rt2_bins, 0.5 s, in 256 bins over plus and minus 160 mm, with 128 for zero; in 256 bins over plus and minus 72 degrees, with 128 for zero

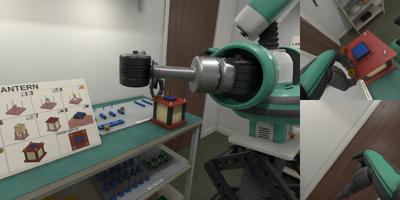R 564 -381 329, 65 0 -76, 76 -1 65, 72, tips 16 -12 123, 15 106 123, 6 44 74, -10 40 66, -21 39 59. L 497 129 160, 0 1 -100, 0 100 1, 26, tips 15 -26 124, 25 -66 126, 6 -67 125, -10 -42 56, -22 -41 51. Base. Camera -177 728 416, 74 -61 -30, -63 -78 4

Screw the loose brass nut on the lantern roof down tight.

0 128 128 128 128 128 128 65 128 128 128 128 128 128 128 128 128 128 128 128 128 128 128 127 128 128 128 128 218 178 128 127 128 127 127 128 129 128 128 128 129 132 128 129 131 128 128 128
